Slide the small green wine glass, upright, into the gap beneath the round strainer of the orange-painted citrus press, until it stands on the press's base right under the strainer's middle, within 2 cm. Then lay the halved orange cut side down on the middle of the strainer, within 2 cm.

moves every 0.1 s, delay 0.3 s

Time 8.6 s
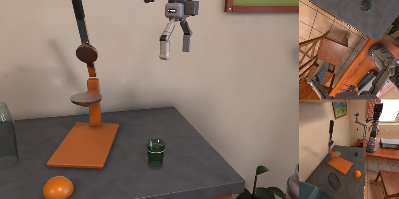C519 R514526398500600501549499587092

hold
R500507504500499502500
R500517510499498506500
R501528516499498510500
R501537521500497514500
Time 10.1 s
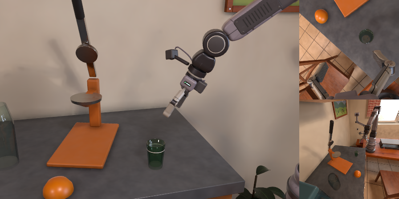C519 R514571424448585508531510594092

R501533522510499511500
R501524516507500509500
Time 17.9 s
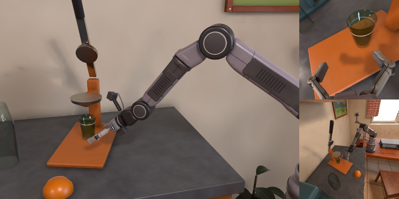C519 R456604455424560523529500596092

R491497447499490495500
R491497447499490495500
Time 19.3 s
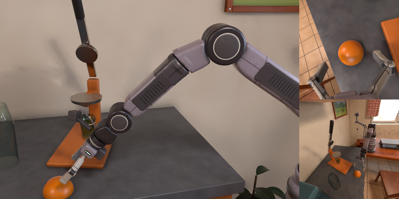C519 R448602406432573499499500600092

R488523499
R491521500
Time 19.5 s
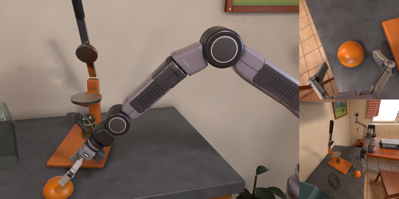C519 R446605406432573499499500600092

R494516500
R497508500
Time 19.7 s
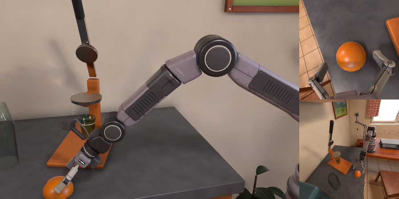C519 R443610405432573499499500600092

R499503500
hold
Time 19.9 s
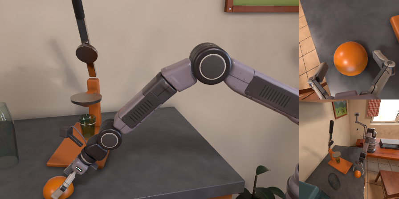C519 R442614405432573499499500600092

hold
R500499500500499500477
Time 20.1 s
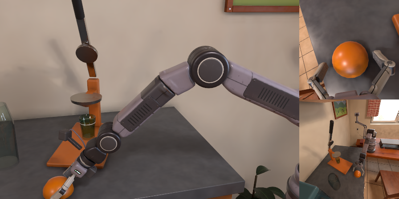C519 R442614405432573499499500600092

hold
R500500500
hold
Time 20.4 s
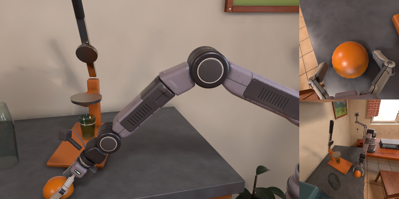C519 R442614405432573499499500600092

hold
hold
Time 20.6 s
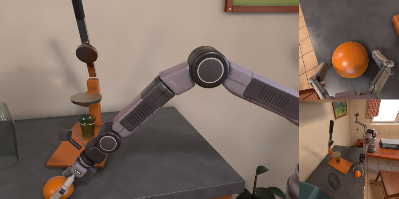C519 R442614405432573499498500600084

R500499500
R500489502
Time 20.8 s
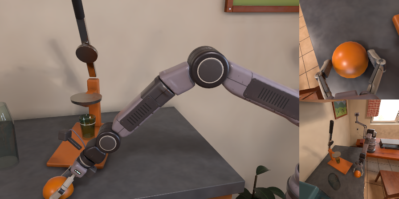C519 R442614405432573499498500600074

R500477505500501500500
R501468512500502500500
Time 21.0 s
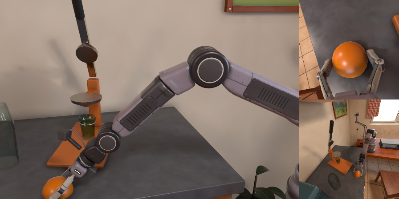C519 R442614405432573499498500600073

R502466520500504500500
R503466528500505500500
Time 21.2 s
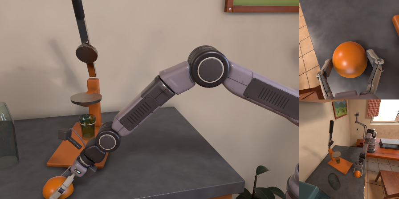C519 R442611406432573499498500600072

R503467532500505500500
R503467533500506500500
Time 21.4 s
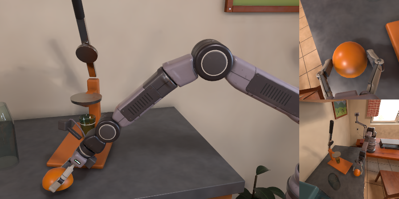C519 R442604409432573500500500600072

R502466533500506500500
R502466534500506500500
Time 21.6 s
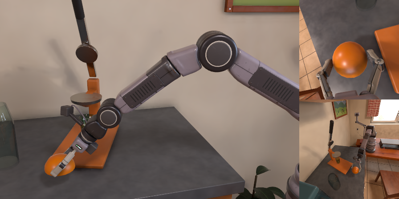C519 R443597415432573503504500600072

R503467534500505500500
R503468534500505500500
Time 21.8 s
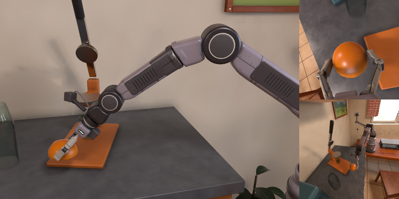C519 R443590422432573506509500600072

R503470535500506500500
R504473538500507500500
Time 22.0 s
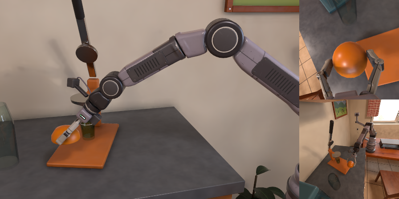C519 R444583430432573509513500599072

R504478540500507500500
R505484543500507500500
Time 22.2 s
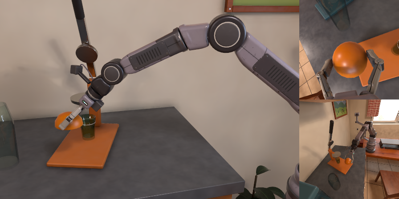C519 R444576437433573511517500599072

R505489544500507500500
R505494545500507500500
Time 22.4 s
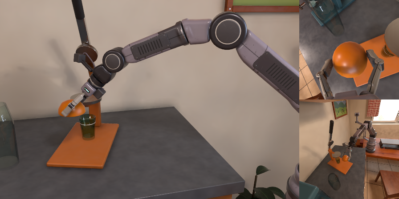C519 R445570446434573515522500598072

R505498544501507500500
R505502536501506500500
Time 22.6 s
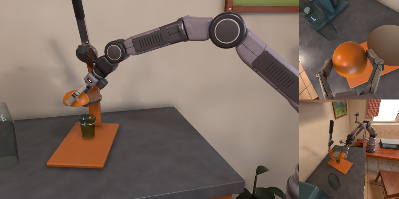C519 R446567455435573518527500596072

R503503526500505500500
R501502513
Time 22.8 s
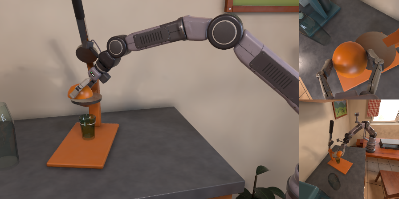C519 R447566465436574521532500595072

R501501504
hold
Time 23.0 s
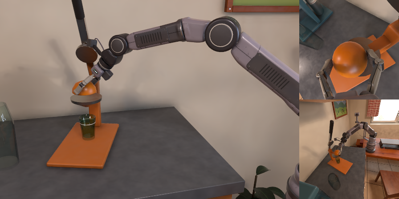C519 R448567472437573524536500593072

R500499500
hold
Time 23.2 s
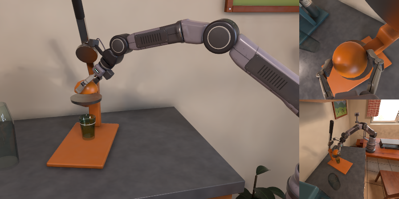C519 R448567474437573525537500593072

R500501500
R499507501
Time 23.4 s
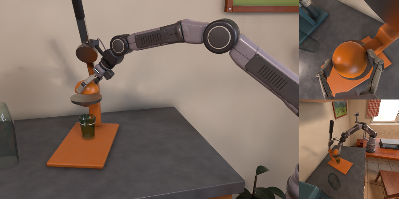C519 R448567474437573525537500593072

R498512503
R498513503
R499510501
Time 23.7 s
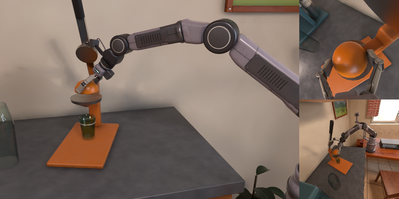C519 R448568474437573525537500593072

R500506500
hold
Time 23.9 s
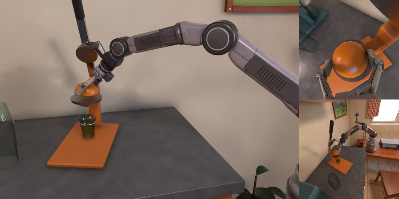C519 R447571475437573525537500593072

hold
R500500500500500500520
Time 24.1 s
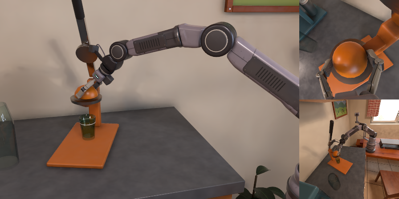C519 R447573475437573525537500593072

hold
hold
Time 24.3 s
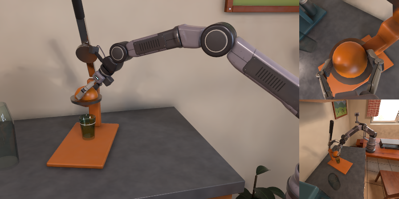C519 R447573475437573525537500593072

hold
hold
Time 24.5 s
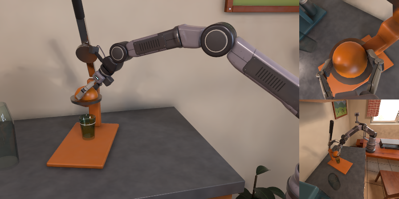C519 R447573475437573525537500593075

hold
R501499500
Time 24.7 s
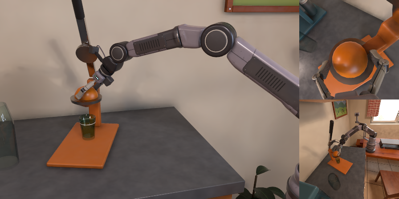C519 R447573475437573525537500593090

R506491497
R513483494
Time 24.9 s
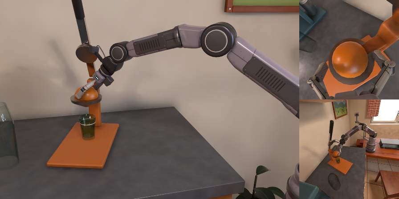C519 R447573475437573525537500593092

R521478491
R527477489
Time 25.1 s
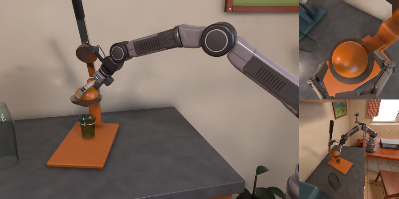C519 R448571474437573525537500593092

R533479487
R535482485
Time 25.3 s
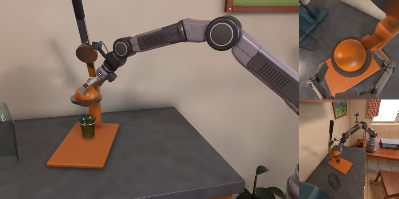C519 R452567473437573525537500593092

R530487487
R521491491
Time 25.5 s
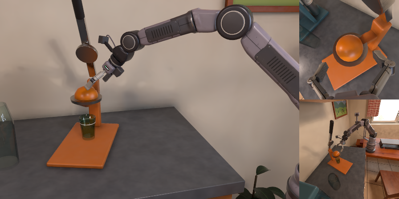C519 R459562470437573525537500593092

R511495495
hold
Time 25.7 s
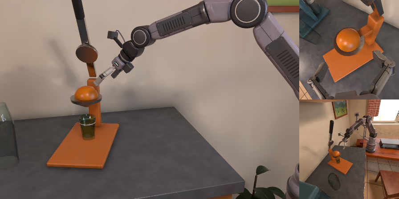C519 R466559467437573525537500593092

R500500500
hold
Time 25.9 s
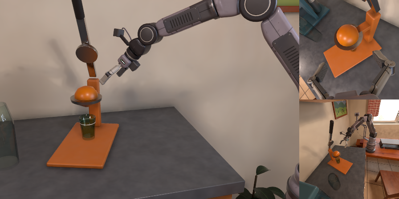C519 R469558466437573525537500593092

hold
hold
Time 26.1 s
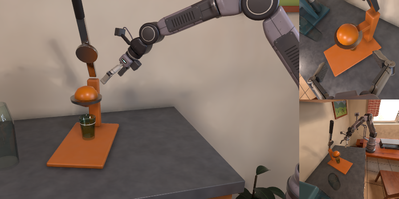C519 R469558466437573525537500593092

hold
hold
